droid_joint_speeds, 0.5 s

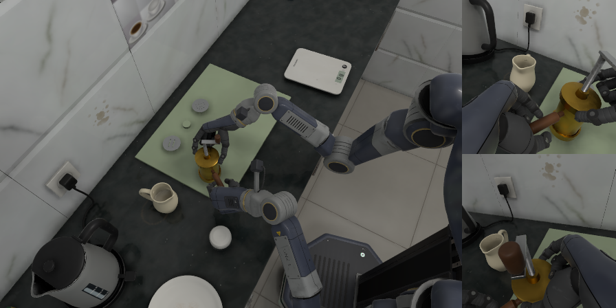R joints 11 31 -5 89 36 -75 23, 600 -120 1018, 10 69 -72, 99 -14 0, 45, tips 15 6 124, 15 87 125, 7 44 68, -10 40 60, -21 39 55. L joints 11 31 -58 98 -7 -69 99, 542 -55 991, 34 -62 -71, -87 -49 0, 12, tips 15 -28 124, 15 -66 125, 6 -44 75, -10 -40 66, -21 -39 60. Torso joints 636. Base. Camera 379 317 1881, 16 -46 -87, -96 -27 -3

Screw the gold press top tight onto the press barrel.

[-0.45, -0.27, -0.09, 0.39, -1.38, 0.14, 1.45, 0.69, 0.000, 0.000, 0.000, 0.000, 0.000, 0.000, 0.000, 0.000, -0.006, 0.000, 0.002, -0.005, -0.001, 0.003, -0.004, 0.00, 0.00, 0.00, 0.00, 0.00, 0.00, 0.00, 0.88, 0.000, 0.000, 0.000, 0.001, 0.002, 0.000, 0.000, 0.000, 0.000, 0.000, 0.000, 0.000, 0.000, 0.000, 0.000, 0.000, 0.000, 0.000, 0.000]
